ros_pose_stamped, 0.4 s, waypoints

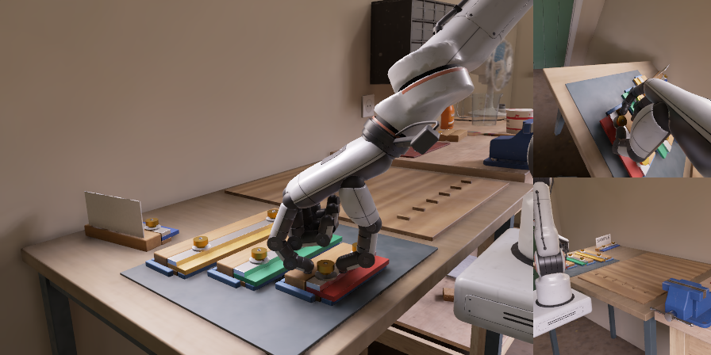R 305 383 34, 0 -1 -100, 87 50 -1, 15, tips 21 40 155, 30 90 157, 9 63 98, -14 58 88, -31 58 79. Camera -38 858 317, 67 -71 -24, -73 -68 -4
pose: {position: {x: 0.3054, y: 0.3830, z: 0.0344}, orientation: {x: 0.502, y: 0.865, z: -0.005, w: 0.001}}
gripper: {position: 0.0149}
thumb: {thumb_x: 0.0208, thumb_y: 0.0403, thumb_z: 0.1552}
index: {index_x: 0.0299, index_y: 0.0902, index_z: 0.1567}
middle: {middle_x: 0.0091, middle_y: 0.0628, middle_z: 0.0983}
ring: {ring_x: -0.0139, ring_y: 0.0580, ring_z: 0.0881}
little: {little_x: -0.0306, little_y: 0.0581, little_z: 0.0794}

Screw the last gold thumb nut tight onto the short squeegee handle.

pose: {position: {x: 0.3054, y: 0.3828, z: 0.0345}, orientation: {x: 0.503, y: 0.864, z: -0.005, w: 0.001}}
gripper: {position: 0.0000}
thumb: {thumb_x: 0.0119, thumb_y: 0.0518, thumb_z: 0.1541}
index: {index_x: 0.0381, index_y: 0.0795, index_z: 0.1557}
middle: {middle_x: 0.0091, middle_y: 0.0628, middle_z: 0.0977}
ring: {ring_x: -0.0139, ring_y: 0.0580, ring_z: 0.0878}
little: {little_x: -0.0301, little_y: 0.0581, little_z: 0.0790}
